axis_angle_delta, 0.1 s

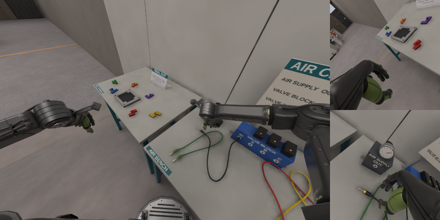R 520 -233 91, -3 3 -100, 59 -80 -4, 28, tips 15 25 124, 24 68 126, 6 68 125, -10 40 66, -22 39 60. L 399 372 205, 0 0 -100, -86 -51 0, 28, tips 15 -26 124, 23 -68 125, 6 -68 126, -10 -41 66, -21 -39 59. Base. Camera 104 6 629, 71 4 -70, 5 -100 0

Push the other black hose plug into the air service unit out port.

right position: 2.0 -2.2 -0.1; rotation: 0.60 -0.56 -0.57 0.4; gripper: 2.8; thumb: 0.0 0.0 0.0; ring: 0.0 0.0 0.0; little: 0.0 0.0 0.0
left position: 0.0 -0.1 0.0; gripper: 2.8; thumb: 0.0 0.1 0.0; index: 0.0 0.0 0.0; middle: 0.0 -0.1 0.0; ring: 0.0 0.0 -0.1; little: 0.0 0.0 0.0
base: 0.0 0.0 0.0
